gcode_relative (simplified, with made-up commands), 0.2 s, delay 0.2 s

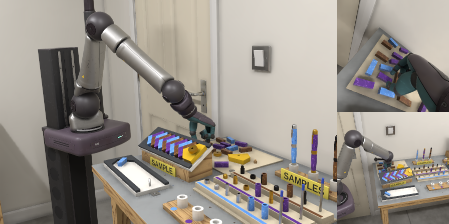R 528 148 895, 0 0 -100, 41 91 0, 9, tips 15 30 124, 15 65 125, 6 43 74, -10 40 66, -21 39 59. Base. Camera 1246 -856 1295, -64 74 -22, 76 65 -4

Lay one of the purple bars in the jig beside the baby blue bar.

G91 G1 X0.0 Y0.0 Z0.0 A0.0 B0.0 C0.0 S0.4
M100 (thumb) 0.1 3.5 0.1
M100 (index) 0.2 0.7 0.1
